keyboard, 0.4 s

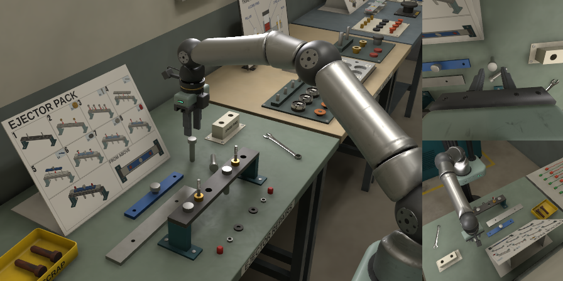R -45 683 1244, 0 100 0, 52 0 86, 37. Camera 795, 1 50 86, 100 -1 0

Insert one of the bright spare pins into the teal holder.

> a2 f26
